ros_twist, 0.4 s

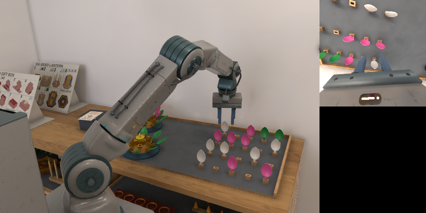R 678 -163 114, 14 6 -99, -33 94 1, 39. Base. Camera -364 -496 568, 80 50 -33, 51 -86 -5

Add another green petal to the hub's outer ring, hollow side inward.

twist: {linear: {x: 0.101, y: -0.246, z: -0.013}, angular: {x: 0.10, y: -0.43, z: -0.52}}
gripper: {position: 0.040}
cmd_vel: {linear: {x: 0.000, y: 0.000}, angular: {z: 0.000}}
